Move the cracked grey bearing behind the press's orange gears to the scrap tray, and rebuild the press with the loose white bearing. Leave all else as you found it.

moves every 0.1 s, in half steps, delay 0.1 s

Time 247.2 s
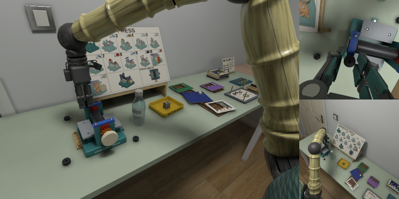C529 R437572382500600500566500425031e548474357

R502500500500392500500e522516588
R500500498500392500500
R500500498500392500500
R500500500500392500500e512530581
R500500500500392498500
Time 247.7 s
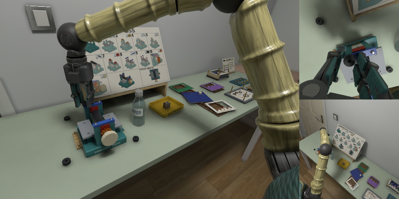C529 R437572382500600501598500518031e553480379

R500500500500392498500e507538574
R500500498500392500500
R502500500498394500500
R500498500498392500500e503542562
R500500500500392500500
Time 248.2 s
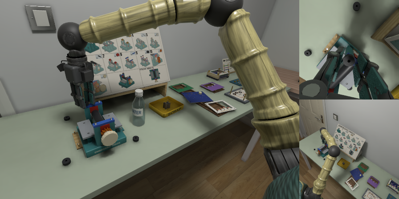C529 R438572382500600500536500593031e554490398

R500500500500392500500e497544553
R500500498500392500481
R500502498500422500500
R500502498
R500502500500520500500e499496496
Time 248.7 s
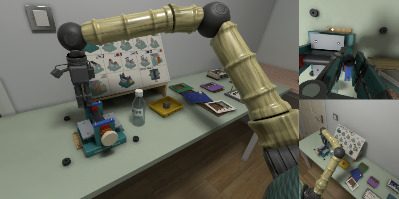C529 R437572382500600500462500592021e554498407

R500502500500562500500
R500502500500586500500e500470465
R500502500500596500500
R500502500500596500500e500464453
R500502500502596498500
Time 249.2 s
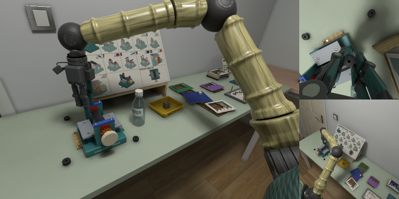C529 R437573382499600500535501594021e554490398

R500502500500596498500e496464446
R500502500502596500500e496466446
R500502500502596500500
R500502500502596500500
R500502500502586500500e491474441
